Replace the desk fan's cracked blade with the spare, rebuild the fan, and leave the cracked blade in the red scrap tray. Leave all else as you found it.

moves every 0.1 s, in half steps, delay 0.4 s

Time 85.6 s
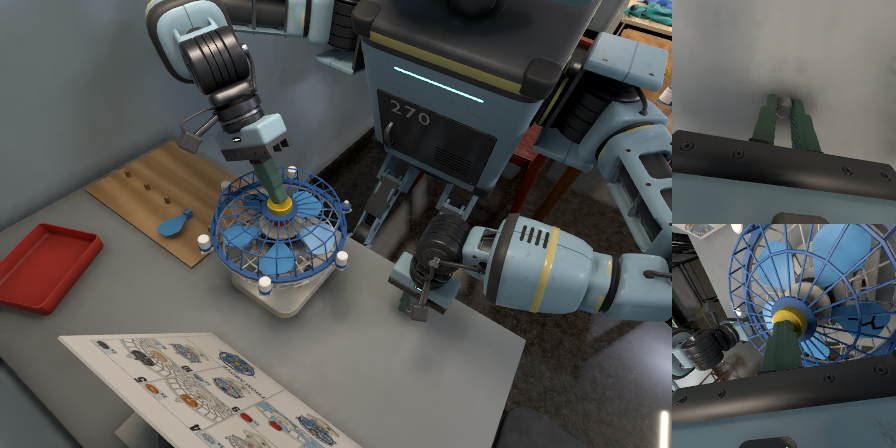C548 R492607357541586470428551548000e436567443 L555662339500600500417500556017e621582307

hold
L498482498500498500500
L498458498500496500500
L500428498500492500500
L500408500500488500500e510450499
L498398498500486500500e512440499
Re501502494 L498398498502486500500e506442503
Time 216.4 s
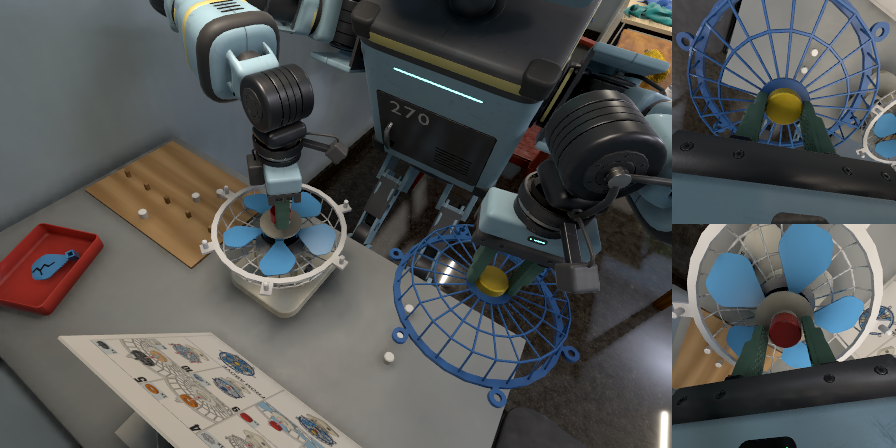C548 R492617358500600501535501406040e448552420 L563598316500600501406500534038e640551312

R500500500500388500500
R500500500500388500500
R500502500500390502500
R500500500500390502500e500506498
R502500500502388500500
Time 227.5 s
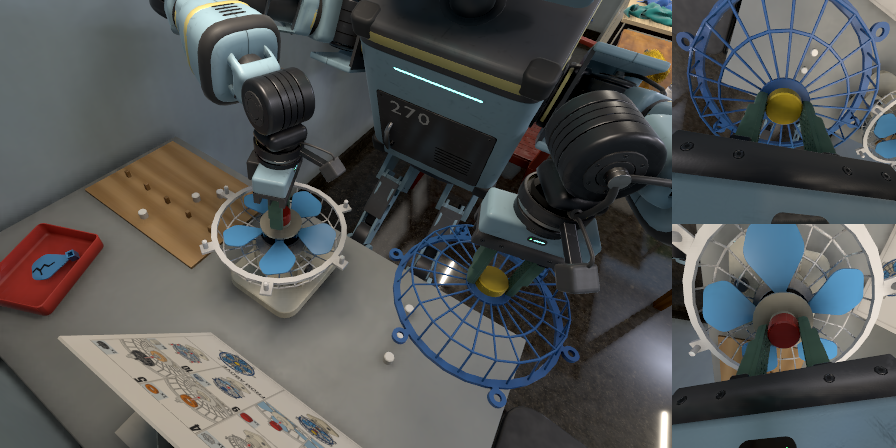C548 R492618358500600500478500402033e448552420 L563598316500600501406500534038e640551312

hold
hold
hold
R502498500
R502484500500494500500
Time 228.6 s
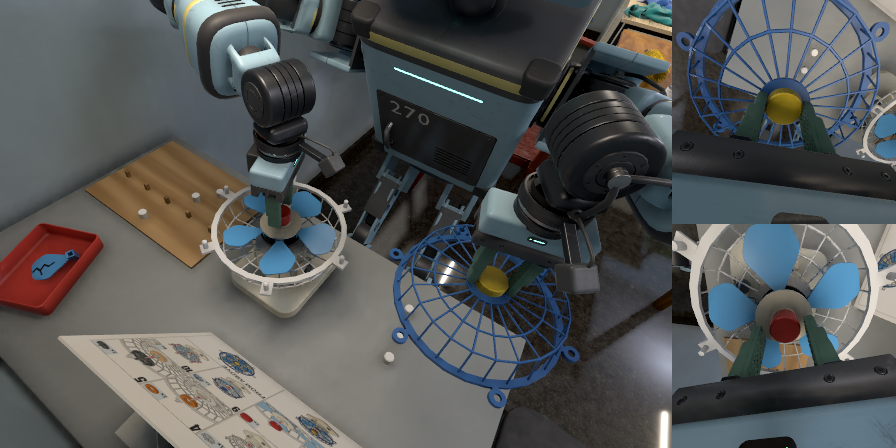C548 R492614358500600500478500402045e448551421 L563598316500600501406500534038e640551312

R427500565502464502500 L498498502
R427500565502464502500 L483498510
R426500563502464500496 L464500520
R426500563500464500500 L439500533
R426502563500464500500 L420500543
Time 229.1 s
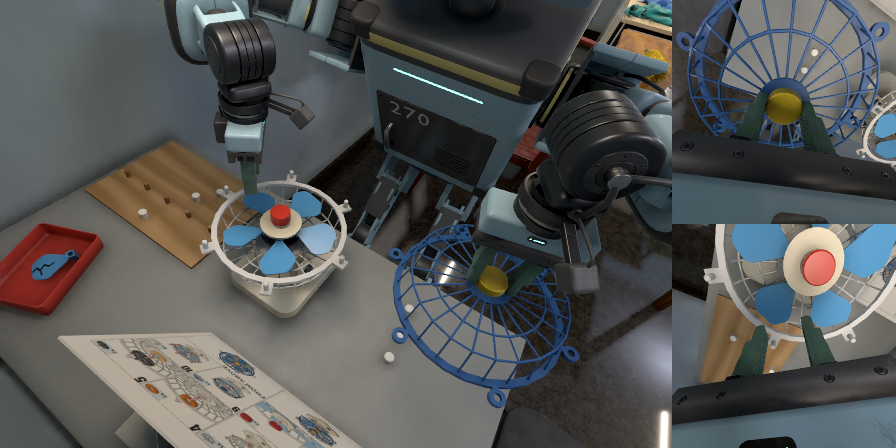C548 R477609371500600499510499401039e440551439 L563598316500600501406500534038e640552312

R430506560502464500500 L411500550e407480500
R434510558502464502496 L411500552e406480506
R441520551500464502500 L411500550e405484513
R449530546500464500500 L411500550e405490517
R458540537502464500500 L411500550e404492523
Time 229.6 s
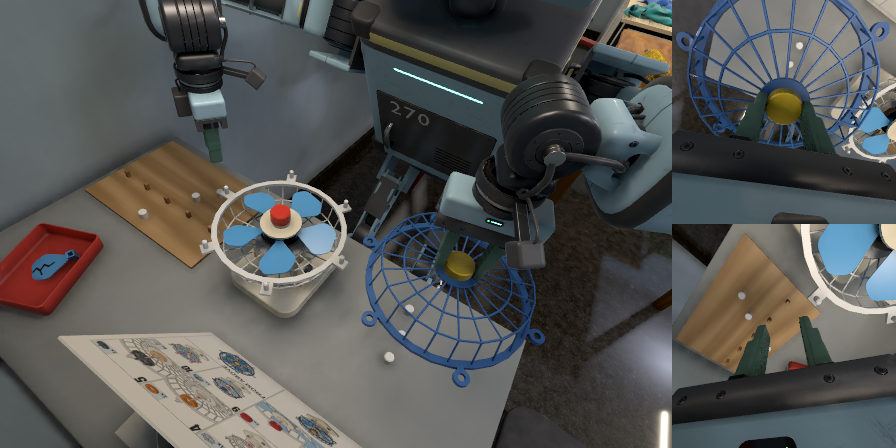C548 R457608388500600499543499410035e436558462 L551598322500600500406500534038e627549311

R465548530500464502500 L409500550e405494529
R472560523500464502500 L411500550e407496535
R480568518500464500500 L411498550e410494542
R489580511500464500500 L411500550
R494588505500466500500 L411502550
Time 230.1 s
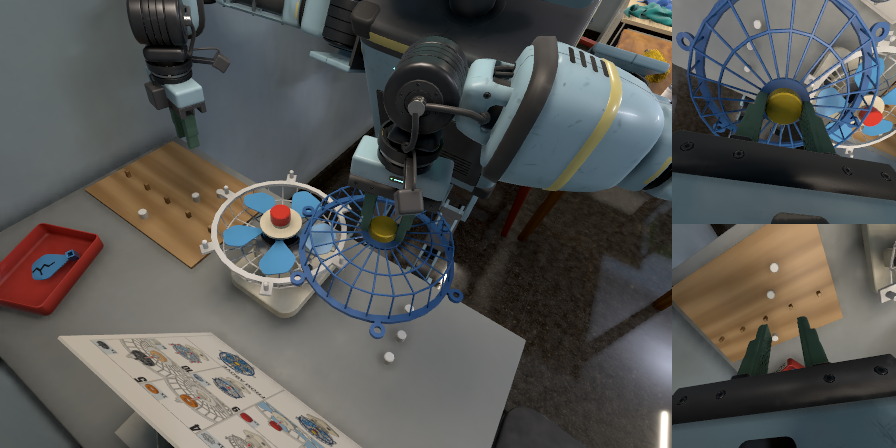C548 R442615401500600500570500429031e436565478 L527598336500600500406500534038e601545315

R498592500500466500500 L415510548
R500588500500466500500e496514484 L424522543
R500568500500474500500e497506488 L451532528
R500544500500482500500 L479534510
R502522500 L496522500
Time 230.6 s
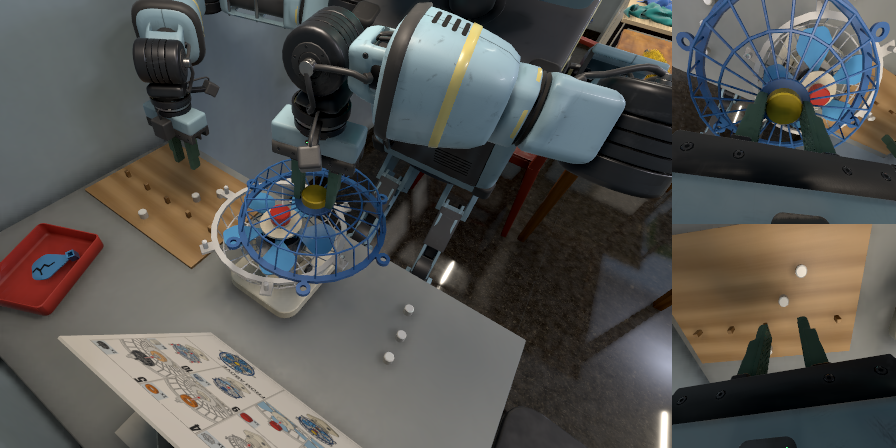C548 R438635405500600500590500456031e437571482 L503598350500600500406500534038e576545327

hold
R500500500
hold
L500500500
L500504500500498500500
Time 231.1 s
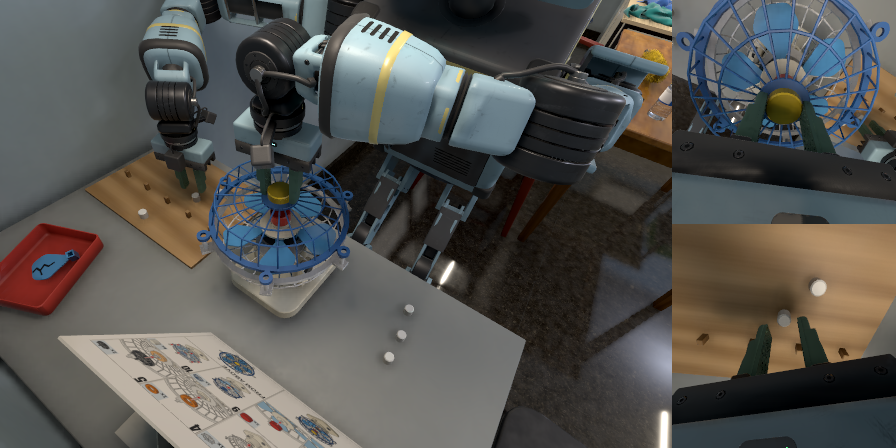C548 R438651405500600500597500476031e436574479 L491605357500600500406500534038e565550334

L500510500
L500512500
L500510500
L500510500
L500512500
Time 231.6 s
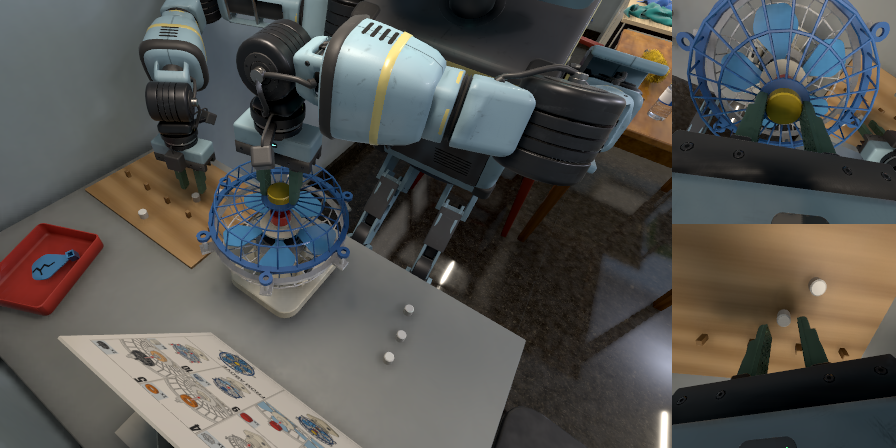C548 R438651405500600500597500475031e436574479 L491605357500600500406500533038e565550334

L500512500
L500510500
L500510500
L500510500
Le500494502
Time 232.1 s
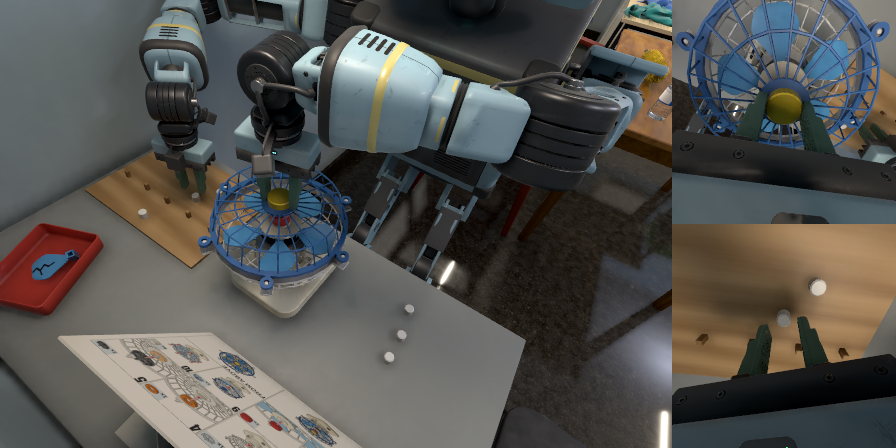C548 R438651405500600500597500475031e436574479 L491608357500600500406500533038e565552333

hold
hold
L502500500500500500518
hold
L500500500
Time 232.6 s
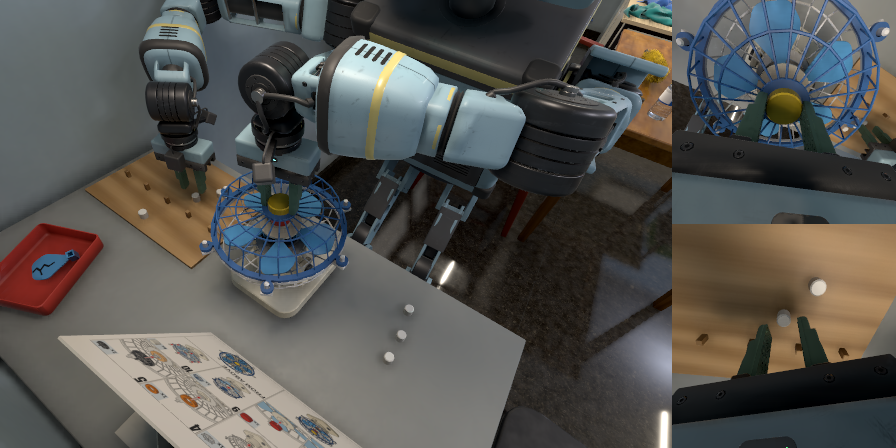C548 R438651405500600500597500475031e436573479 L491611357500600500406500533038e565553333

hold
hold
L500488500500498500500
L500468500500496500496
R502500500 L523458489500490500500
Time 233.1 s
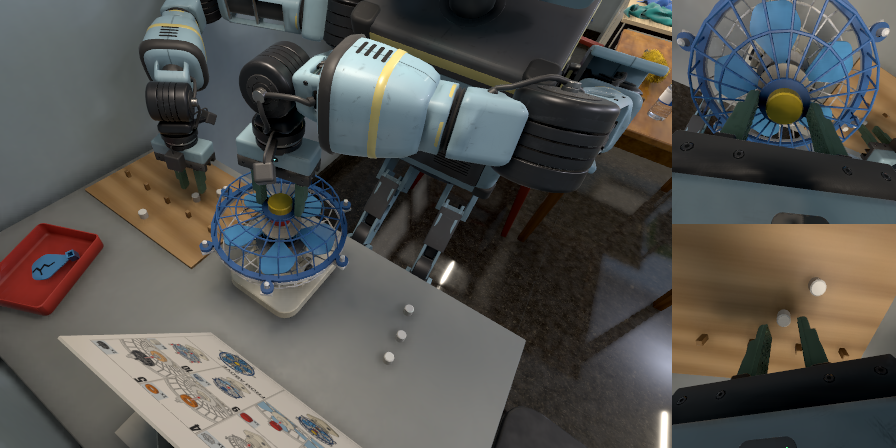C548 R438651405500600500597500475031e436573479 L491611357500600500406500533056e565552333

L557464471500486500495
L581478455500484500500
R500500500 L591492450500484500495e587482446
L595498451500482500500e595484449
L595500453500482498496e594492455
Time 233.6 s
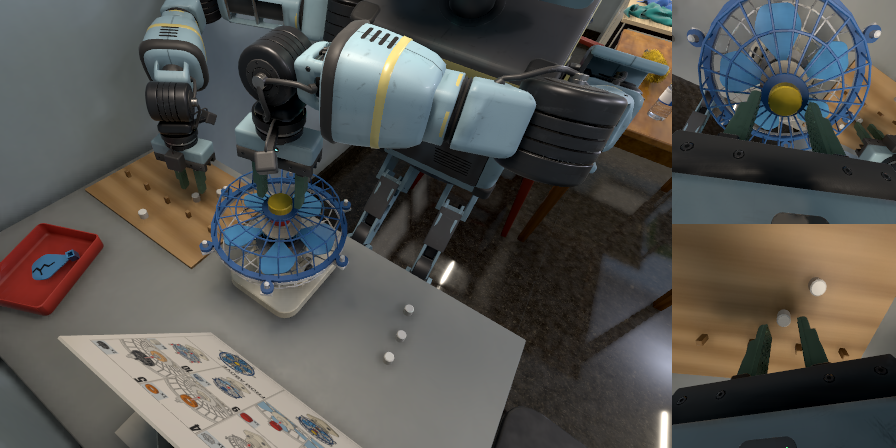C548 R438651405500600500597500475031e436573479 L493606356500600500404500530052e567550333

L595502451500484498500e596496461
L595502449500484498495
L593508451500484500500
L591522452502482500500
L582542457502480498500
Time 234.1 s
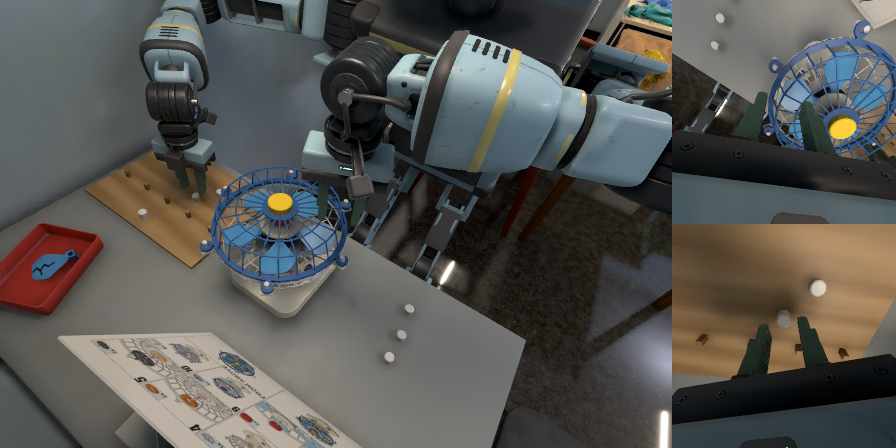C548 R438651405500600500597500475031e436574479 L517603343499600500401499514039e590546318

L570562462500478498496e571530486
L553582472500478498500e551530490
L534594482500480500500
L519602490500482500500
L508604495500482500500
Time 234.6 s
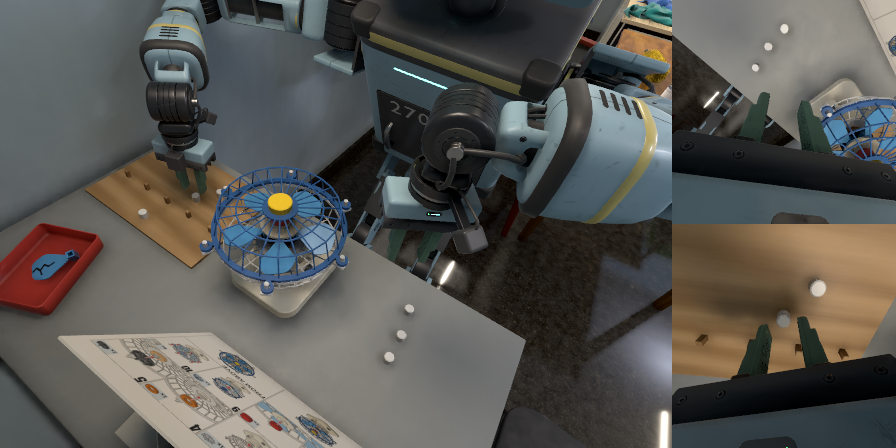C548 R438651405500600500597500475031e436573479 L542608330499600500400499498034e616549311

L502606498500482500500
L498604500500484500500e481548494
L498586500500488500500e483538496
L500562500498490500500e490528497
L500536500
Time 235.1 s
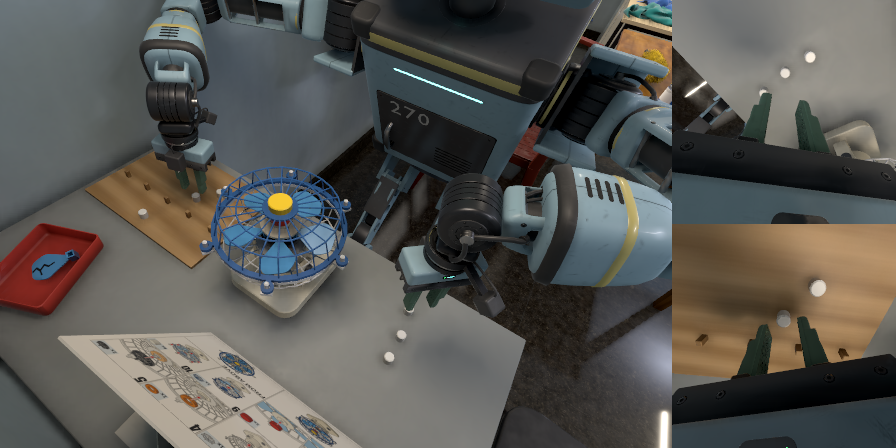C548 R438651405500600500597500475031e436574479 L550633326500600500402500479030e624561308

hold
hold
R500504500 L500502500
R500514500 L500512498
R500524498 L500522498
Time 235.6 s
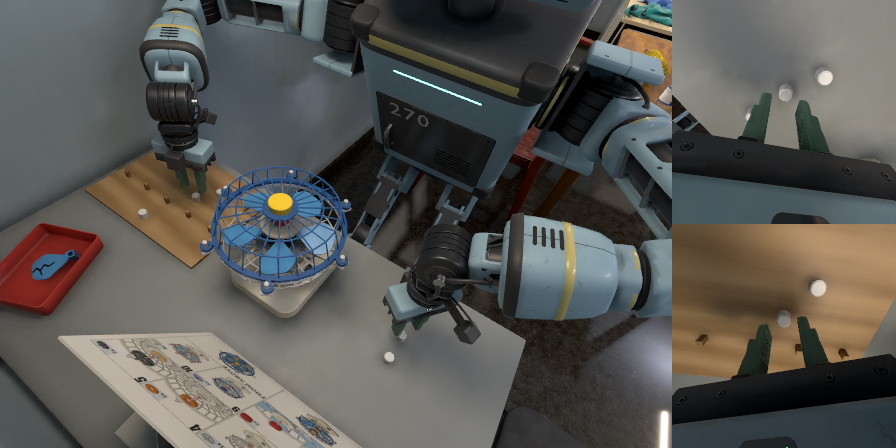C548 R438651405500600500597500475031e436574479 L550653326500600500405500469030e620571307

R500528498 L500526498
R500526500 L498526498
R498524502 L498524500
R498520500 L500520500
L500510500
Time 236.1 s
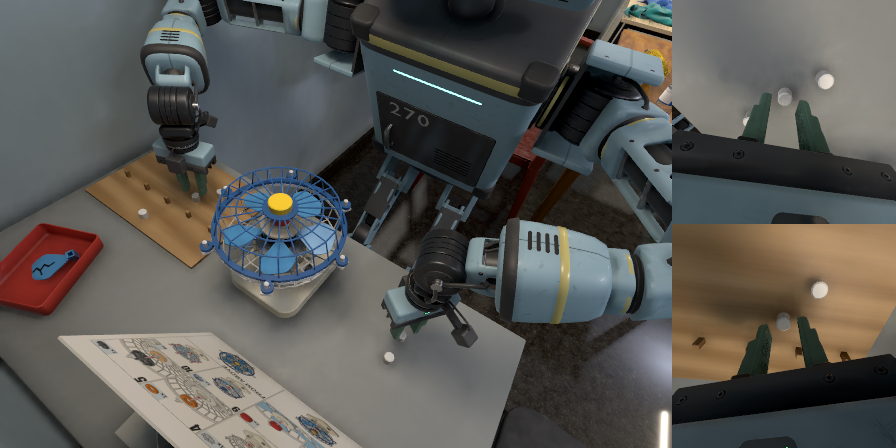C548 R438654405500600500597500475031e436575478 L550656325500600500405500469030e619572307

L500504500
hold
R500500500500500502468 L500500500500500500470
hold
hold
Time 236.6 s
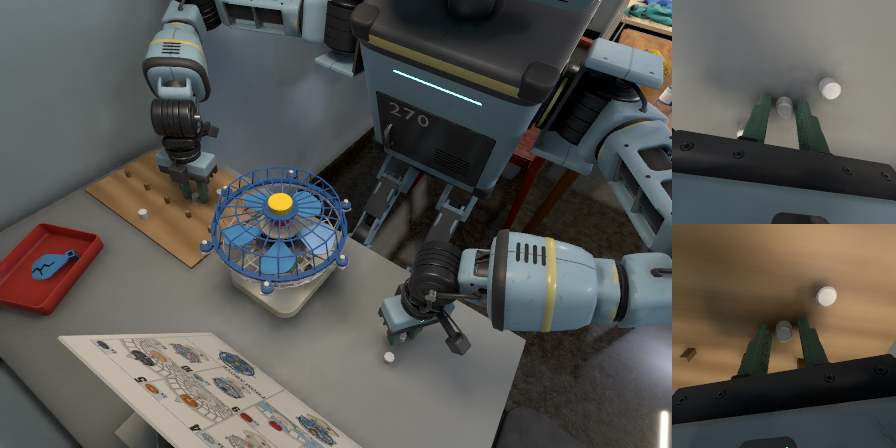C548 R438659405500600500597500475031e436576477 L550662325500600500405500469030e618576307

hold
hold
hold
R500482500500492500500 L500480500500496500500
R500460500500484500500 L500454500500490500500
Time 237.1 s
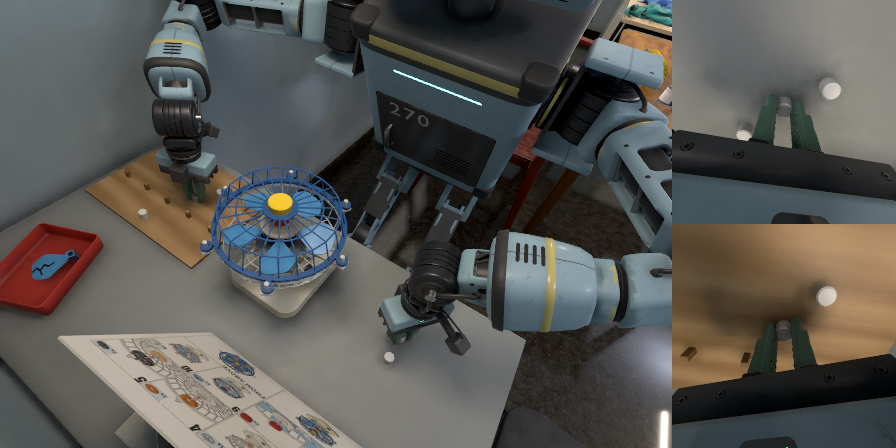C548 R438659405499600500597501475016e436576477 L550662325500600499405500469017e618576307

R500434500500476500500e506478513 L500424500500484500500e514456500
R500416500500468498500e502472516 L500406500502478500500e513444505
R502406498500464498500 L500394500502476500500
R502408500502464500500 L502396502500478498500
R502406498500464500500 L494390503500476500500
R504412496502464500500 L485396508500474500500e495444511
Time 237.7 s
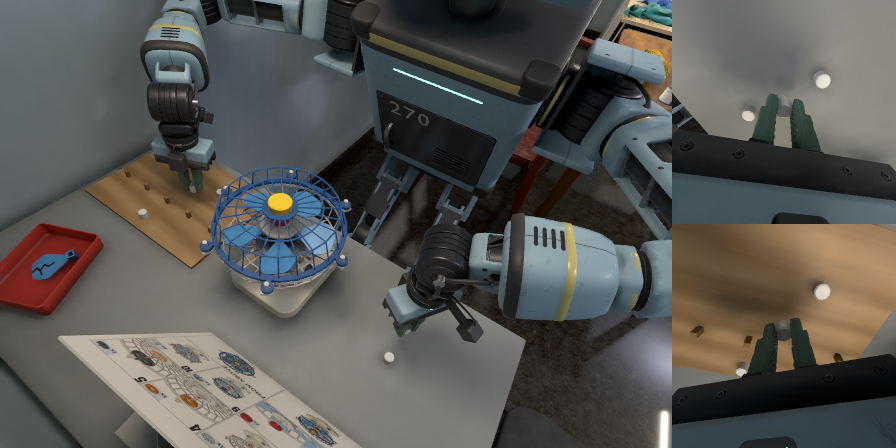C548 R438648405499600500599501489016e436574479 L550649325499600499408499460017e620571307

R509420489502462500500 L467402514500472500500
R516428480500462500500 L450412520500470500500
R523440473500464498500 L429440530502470498500
R532450466500464498500 L411464536500472500500
R540464457500464500500 L404486541500476500500e402478525
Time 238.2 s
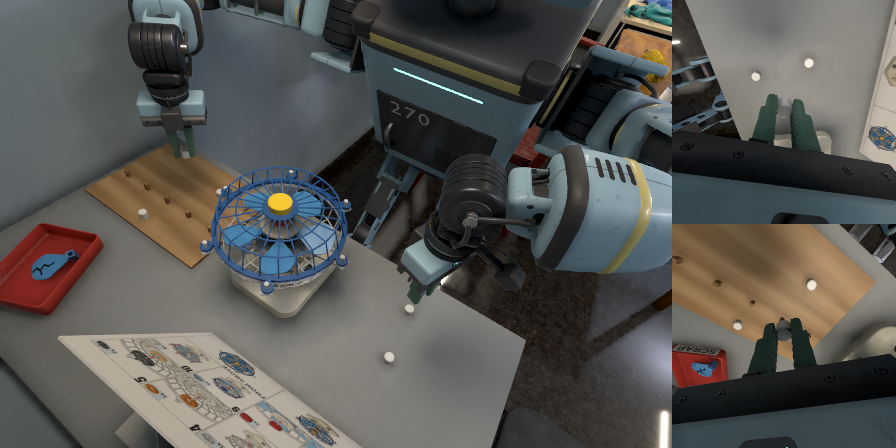C548 R438624404499600500597501524016e437568482 L548621326499600499420499440017e623556309

R549474448500464500500 L408498538500478500500
R556486439500464500500e498474430 L431504530500482500500
R563496435500464500500e502474423 L456508517500488502500
R565498432500464500500e505476421 L479506506
R563500435500466498500
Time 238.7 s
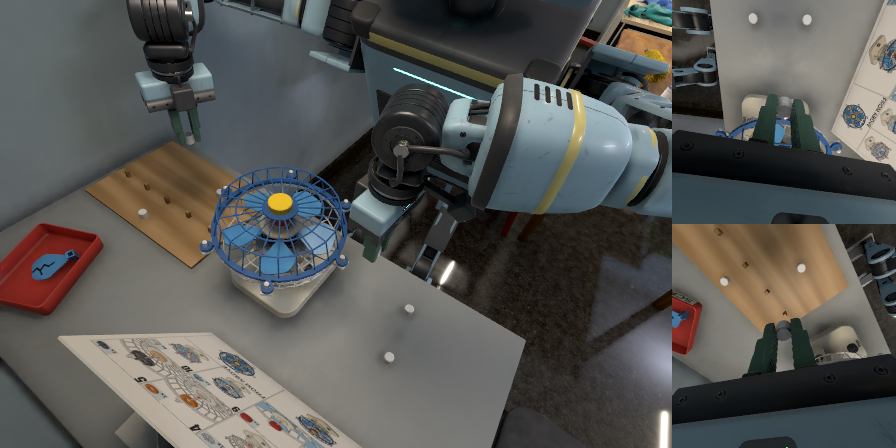C548 R447610395500600500583500556016e436562473 L526609335501600500438500421017e603547314

R547504451500474498500
R529508471500482500500
R513506487498490500500
hold
hold
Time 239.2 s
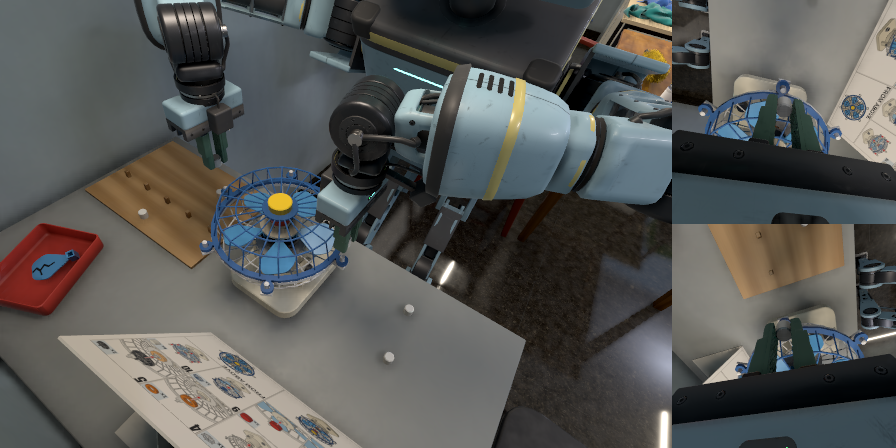C548 R463609378500600501560499580016e436556452 L518610339500600500444500417017e591547317

R498516502 L502516500
R498532500 L502532500
R498538500 L500538500
R500534500 L500534500
R500530500 L502530502
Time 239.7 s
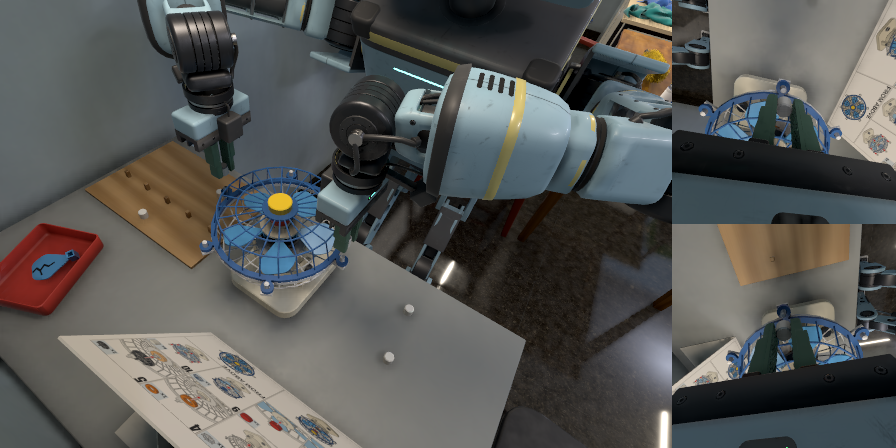C548 R465610375500600500555500583016e437556447 L518610339500600500444500417017e591547317

R500526500 L502526502
R500522500 L500522500
R498522500 L500522500
R498524500 L500526500
R498530500 L500530500
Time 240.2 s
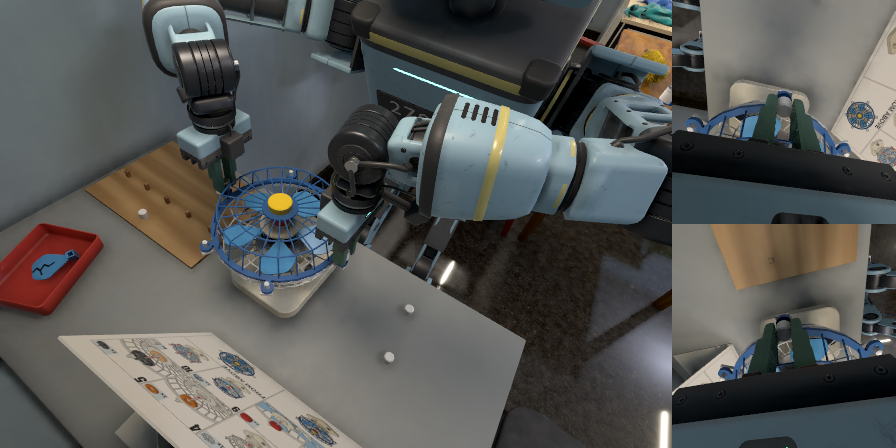C548 R465619375500600500556500583017e436560447 L518619339500600500444500417017e591551316

R498524500 L500524500
R498514502 L500514500
R498506500e502494498 L500506500
R498498500 L500498500
R498496500
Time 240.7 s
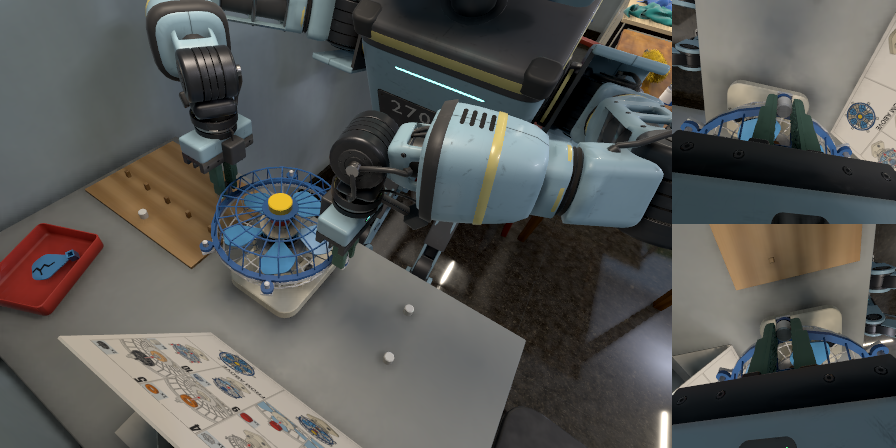C548 R465621375500600499556501583017e436561447 L518621339499600499444499417017e591553316

hold
hold
hold
R500498502500500500513 L502498500500500500513
hold
L500498500
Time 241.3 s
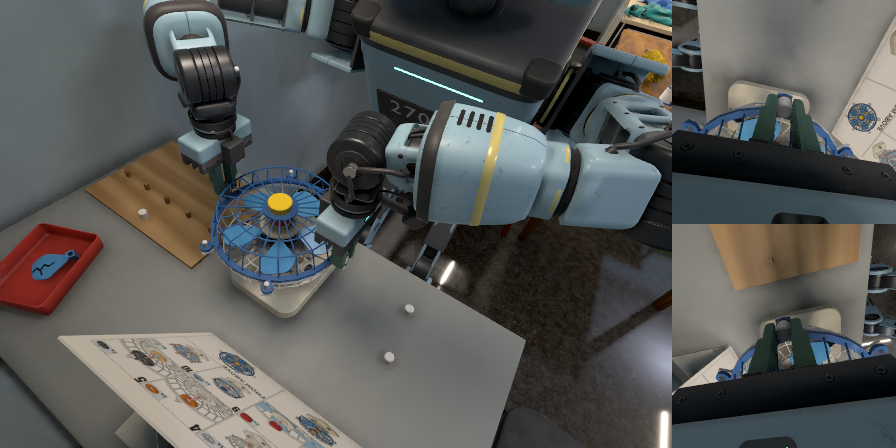C548 R465620375500600500556500583017e436560447 L518621339500600500444500417017e590553316

hold
R500496498500498500500 L500496500
R500480500500494500500 L500480500500502500500
R498462504500486500500 L504460496500508500500
R490450521500476500500 L526450477500514500500e532474496
R481452542500468500500 L549452454500518500500
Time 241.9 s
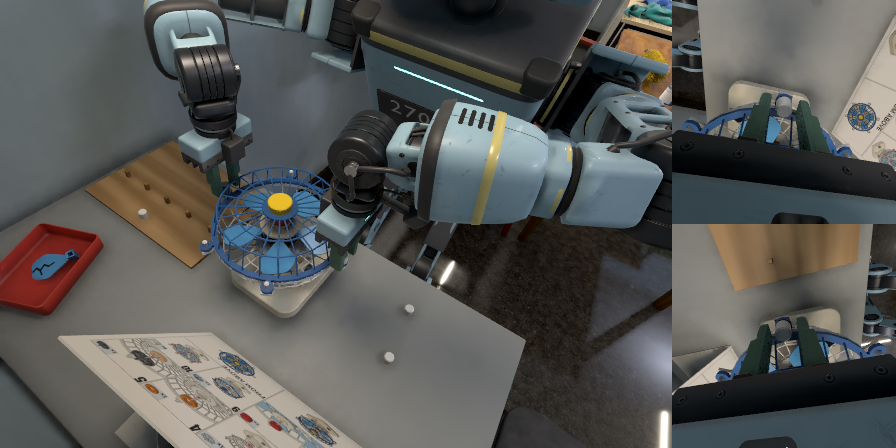C548 R465620376500600500556500583030e436560447 L518621339500600500444500417030e591553316

R471468568502466500500 L566468438500520500500
R465486584502466500500 L571492432500520500500
R462502589502464500500e499516597 L571524432500522500500
R463514585500464500500 L564548439500522498500
R470530572500464500500 L547572452500522498500e547534487
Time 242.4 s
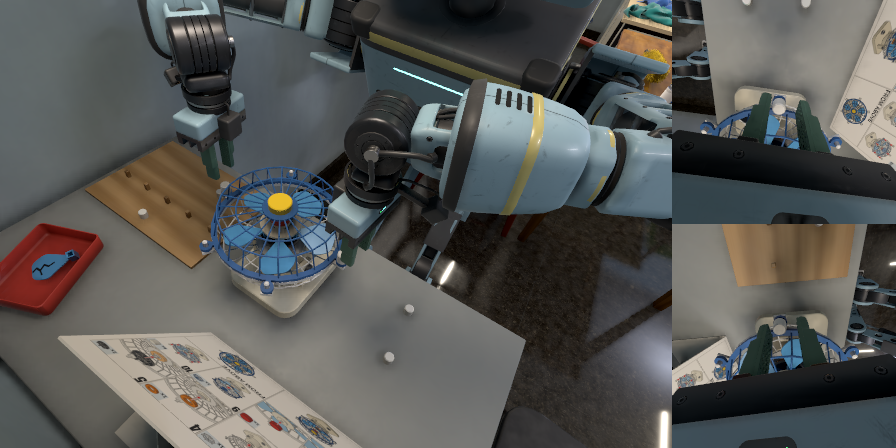C548 R463611380500600500541500591030e436558452 L523611334500600500437500423030e598548315

R474548557502464500500 L531592468500522500500
R481564542502464502500 L516602482500520500500
R485576530502464502500 L509606491500520500500
R490588519500464500500 L504604496498518500500e489546495
R495596511500464500500 L500598500498516500500
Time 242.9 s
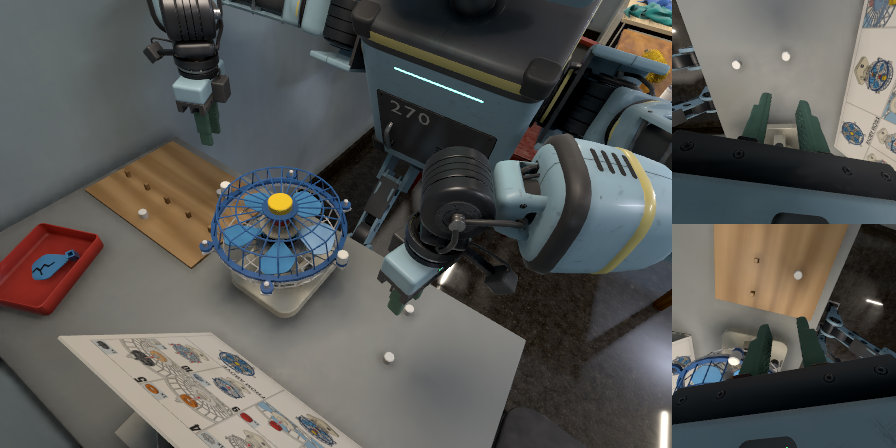C548 R454612402500600499508501600030e436564477 L541619317500600500422500437030e617555309

R499600506500464500500 L498578500500512500500
R498598502500468500500 L500556500500508500500
R500574500500476500500 L500524500
R500550500500482500500 L500506500500502500500
R500524500
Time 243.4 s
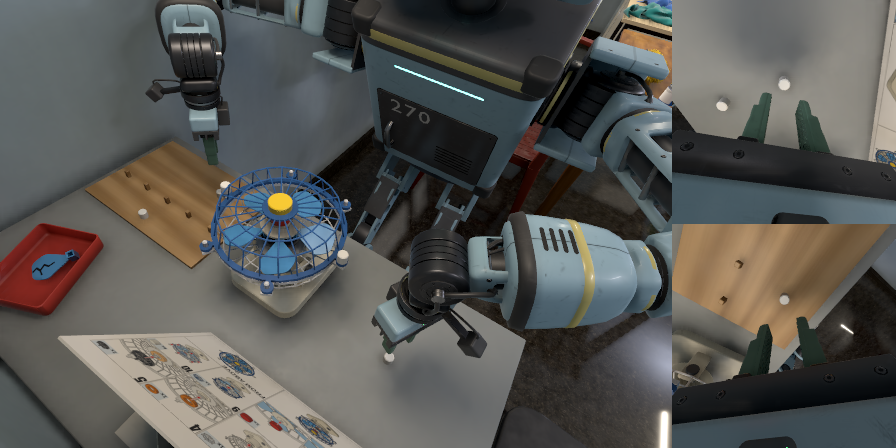C548 R451633409500600500474500597030e438571485 L543646315500600500412500452030e616568307

R500508500
hold
hold
R500512500 L500512500
R500524500 L500524500
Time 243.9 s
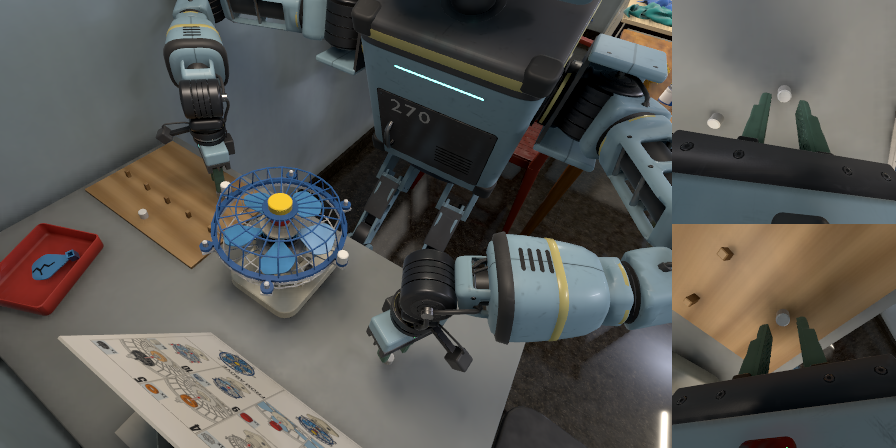C548 R451651410500600500455500589030e437575483 L543654315500600500410500456030e615572307

R502528500 L500530500
R500526498 L500526500
R500524500 L502524500
R500520500 L502520500
R500512500 L500512498
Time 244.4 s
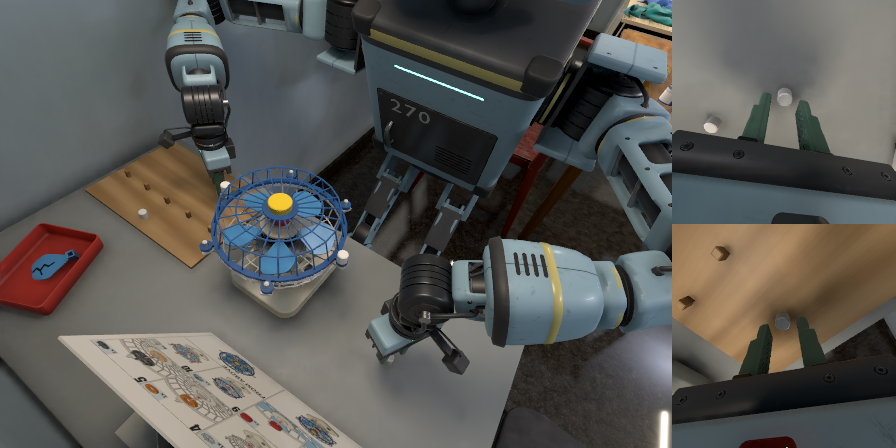C548 R451654410500600500455500590030e437576482 L543657315500600500410500456030e615574307

hold
hold
R500498500500500500470 L500500502500500500470
hold
R500500500
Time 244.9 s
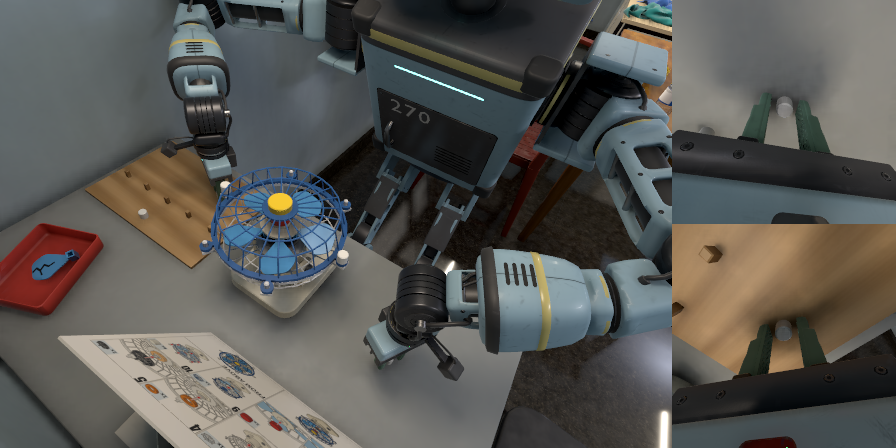C548 R451659410500600500455500590030e437577480 L543662314500600500410500456030e614577307

hold
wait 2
R500478500500492500500 L500480500500502500500
R500454500500486500500 L500458500500506500500
R500424500500478500500 L500430500500510500500e512458499
R500402500500470500500 L500410500500512500500e514446500
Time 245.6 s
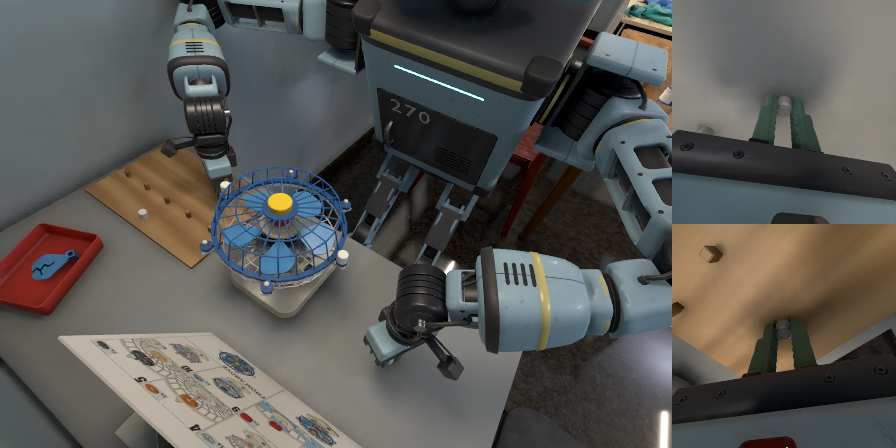C548 R451659410500600500455500590017e437577480 L543662315500600500410500456017e614577307

R502390498500466500500 L500398500500514500500e516444502
R504392498502466500500 L500398500500514500500
R511398495502464500500 L494400501500514500500
R521404490500464500500 L484400504500516500500
R536416482500462500500 L467406508500518498500
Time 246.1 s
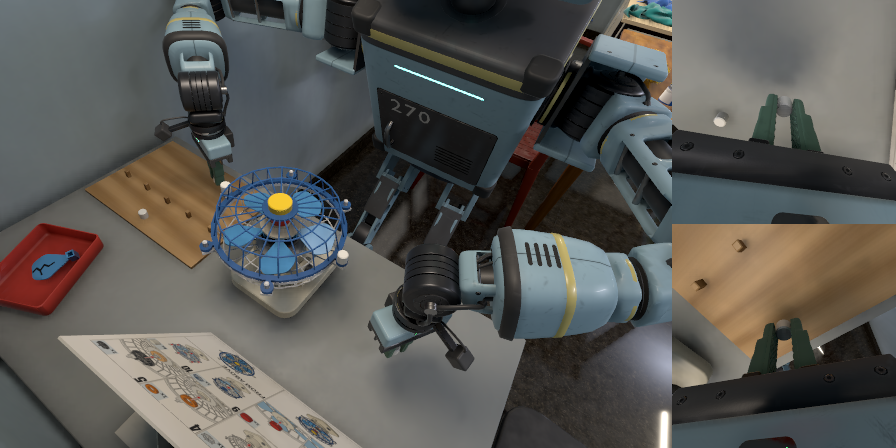C548 R451644410500600500442500581017e438574484 L543648315500600500408500462017e616569307

R552432476500462500500 L449416510500520498500e451456513
R567450468502462500500e491468441 L429436512500520500500
R580464463502464500500e492460426 L415452516500518500500
R590478458500464500500e495466416 L405468517500516502500
R598498455500466498500e500472405 L401490517500516500500
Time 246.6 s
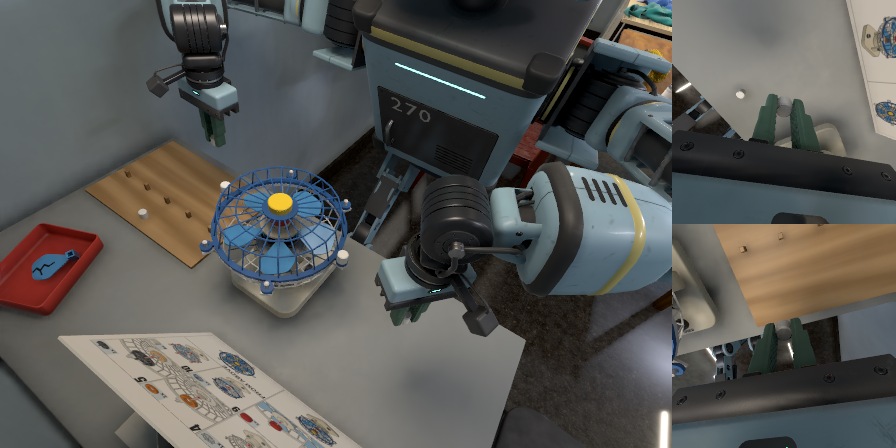C548 R455617407499600500418500557017e437567482 L539621315500600499403500476017e616557309

R600502455500466498500 L397500518500516500500
R596500457500468498500 L398498519500514502500
R575504467500474498500 L402502519498514502500
R546506479498484498500 L407502516498512502500
R521506490498492498500 L429504512498510500500
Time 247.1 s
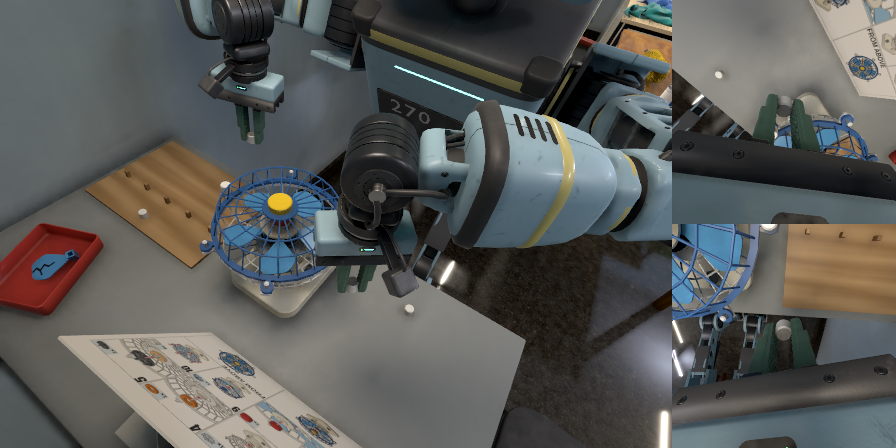C548 R477609397499600500403499526017e435559461 L517609320501600500400501492017e593552315

L455508507498508500500
L480506502
hold
hold
hold
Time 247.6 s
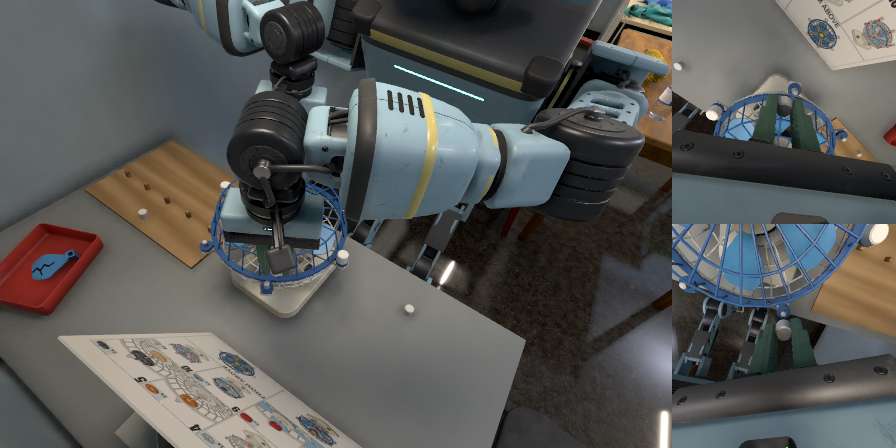C548 R494610390500600500400500505017e438556443 L492609325501600500400501505017e569556328

R498516500 L498516500
R498530500e500508498 L498532498
R498536500 L500540498
R500534500 L500534498
R500530502 L500530500
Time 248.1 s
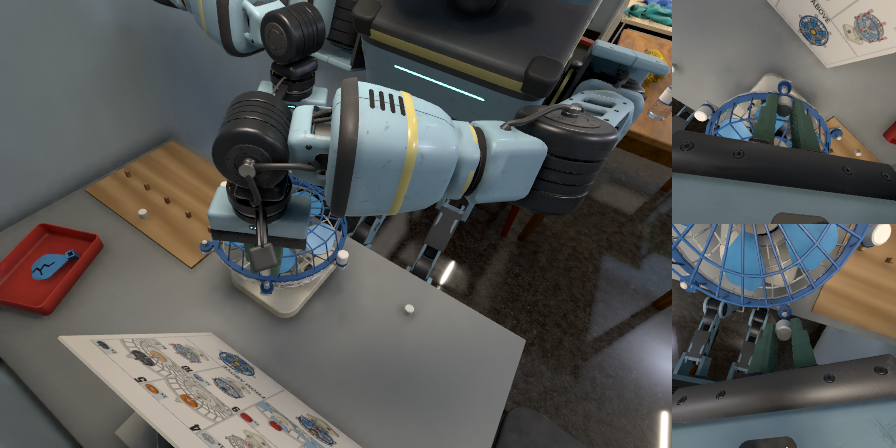C548 R494610390500600500400500505017e438556443 L490610325500600500400500506017e566557330

R500524500 L500524500
R500522500 L500522500e502502500
R500522500 L500522500e500502500
R498524500 L500524500500500500500
R498528500 L500528500
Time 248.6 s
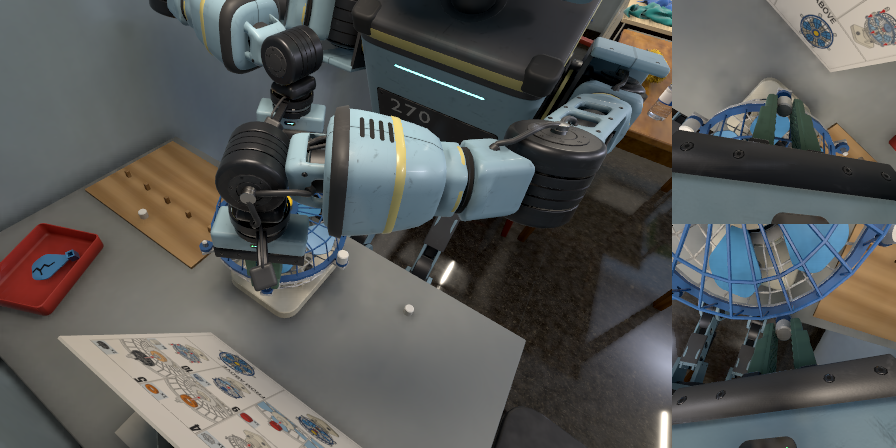C548 R494618390500600500400500505017e437560442 L489619325500600500400500506017e566562329

R498522500 L500524498
R498512502 L500514500
R498504502 L500506500
R498496502 L500500500
L500498500
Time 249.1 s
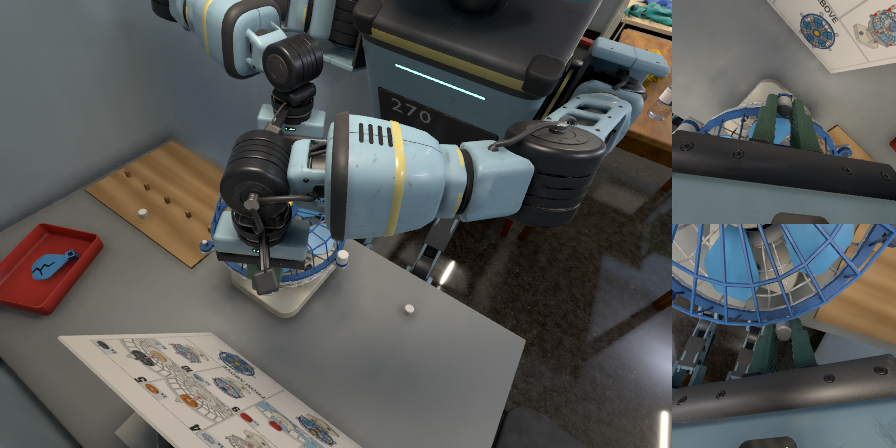C548 R494621390499600499400500506017e437562442 L489621325499600499400499506017e566562329

R500496502 L500496500
hold
hold
R500500500500500500500
hold
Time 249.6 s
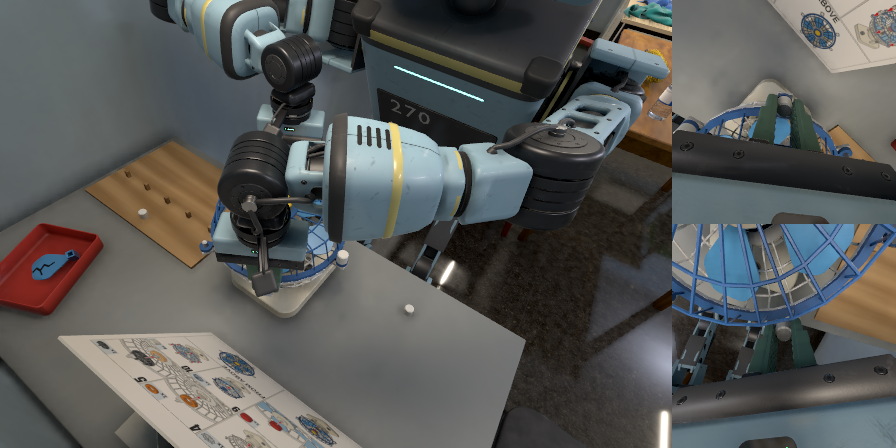C548 R494620390500600499400500505017e437562442 L489621325500600500400500506017e566562329

hold
hold
R500498500500500500513 L500498500500500500513
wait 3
R500494502502502500500 L500494500
R500474502502504500500 L500476500500504500500
R488454501502510500500 L512458503500508500500
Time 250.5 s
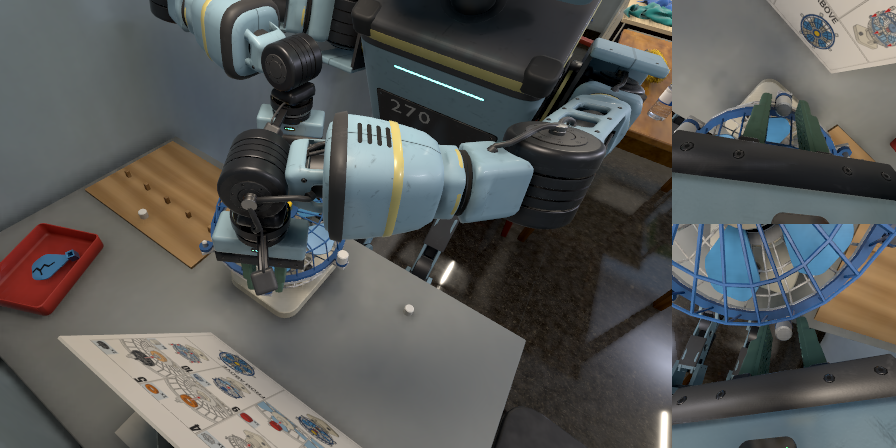C548 R494620390500600499400500505030e437562442 L489620325500600500400500506030e566562329

R458446499500516500500 L541450509500510500500
R430454500500520500500 L568454515500514500500
R409474500500522500500 L587472519500514500500
R399492499500520502500e493508559 L599492521502514500500e589478452
R395500500500518502500e496508553 L603500523502512500500
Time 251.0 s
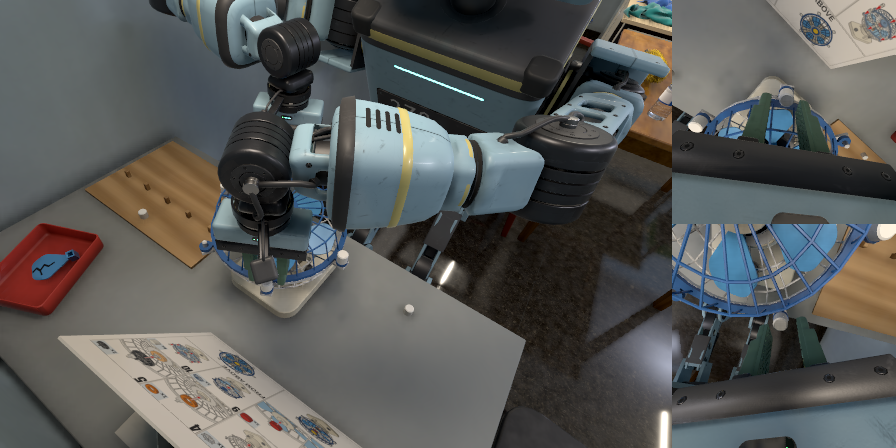C548 R491614390500600500401500511030e437559443 L491614325500600500401500510030e567559329

R395498500500518500500 L603500523502512498500
R395500500500520500500 L603502523500512498500
R395502500500520502500 L603504523500514498500
R397502499500518502500 L603510521502514500500
R397502499500518502500 L599522521502514500500
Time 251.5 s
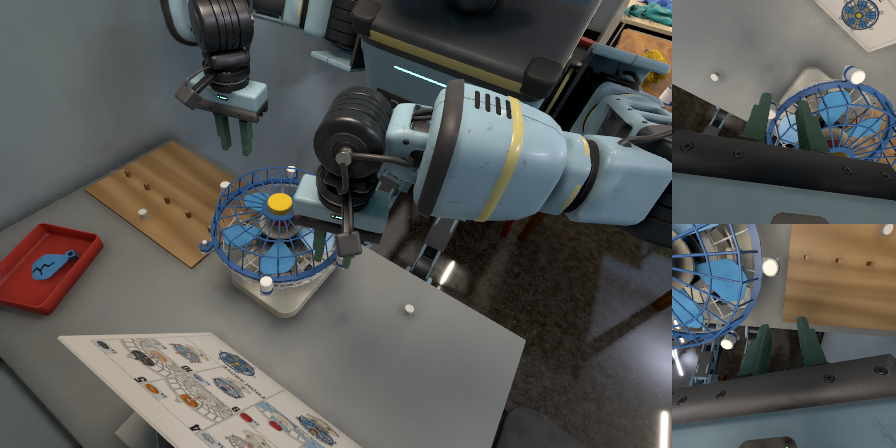C548 R466608390500600500404500529030e435560459 L516609330499600499403499522030e589552316

R397506497500520502500e500500504 L593540520502516498500e579518487
R399516499500520502500 L580558517502516498500e565526491
R403530499500522502500 L560578513500516498500e547534491
R413550498500524500500 L541592509500516498500
R431572498500524500500 L523600506500516498500
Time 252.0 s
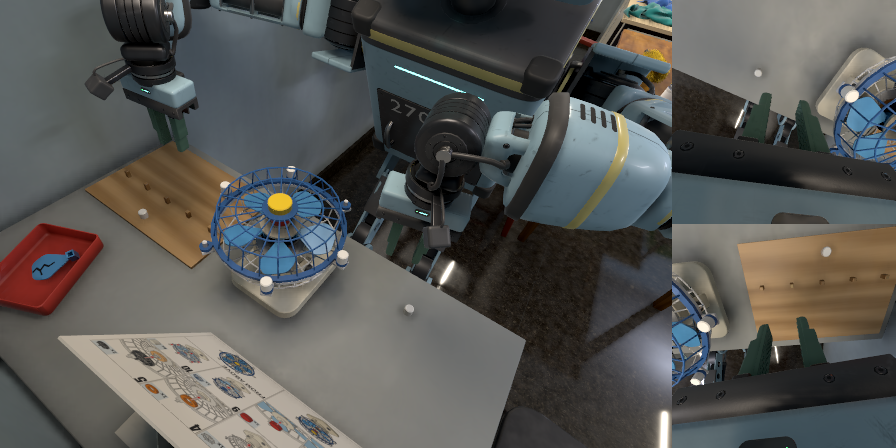C548 R438609390500600500411500546030e435563466 L543612336499600499406499535030e613553310

R452588499500524502500 L510600501500514500500
R472596499500524502500 L502600500500512500500e489552495
R486600500500520502500 L500590500500510500500e486544498
R494600499500518502500 L500566500500508500500
R500590500498516500500 L500540500500506500500
